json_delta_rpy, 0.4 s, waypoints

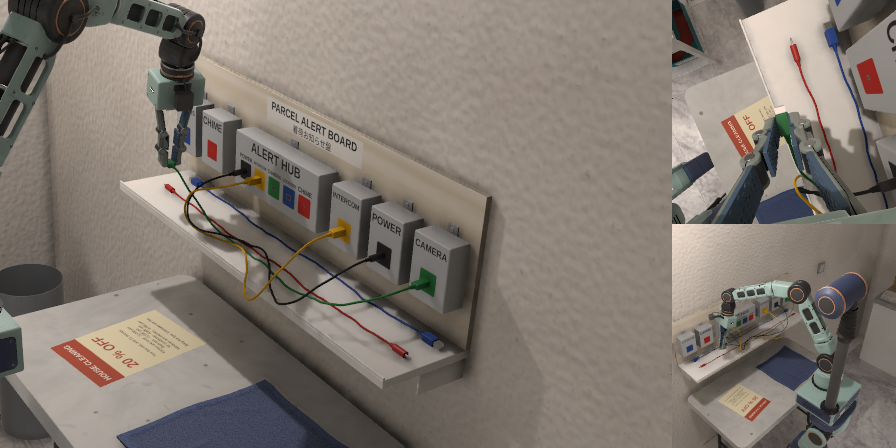R 546 238 126, 4 21 -98, 99 -12 1, 15. Base. Camera -378 -1409 835, 58 70 -41, 79 -61 7

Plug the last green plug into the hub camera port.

{"arm": {"position": {"x": -25.8, "y": -53.8, "z": 37.6}, "rotation": {"roll": -0.7, "pitch": -0.2, "yaw": -21.9}, "grip": 0.00}}
